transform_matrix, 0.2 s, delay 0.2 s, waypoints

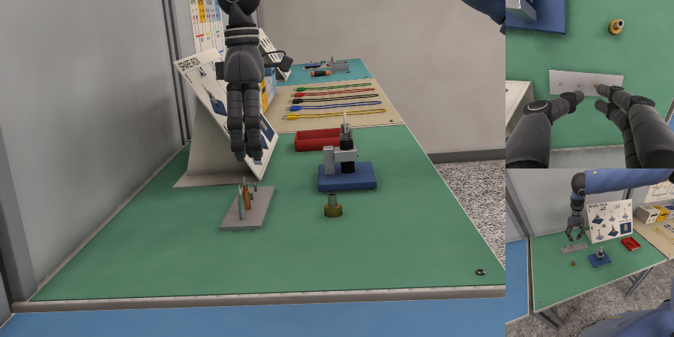R 681 135 113, 0 12 -99, -20 97 12, 19, tips 0 -21 177, 15 20 178, -15 20 178. Base. Camera 353 1046 337, 33 -91 -26, -95 -31 -11
matrix: -0.979 -0.203 -0.003 0.681 -0.202 0.972 0.121 0.135 -0.021 0.119 -0.993 0.113; gripper: 0.019; thumb: 0.000 -0.021 0.177; index: 0.015 0.020 0.178; middle: -0.015 0.020 0.178
base: 0.000 0.000 0.000

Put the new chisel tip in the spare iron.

matrix: -0.978 -0.209 -0.023 0.681 -0.211 0.970 0.119 0.162 -0.003 0.121 -0.993 0.110; index: 0.015 0.021 0.178
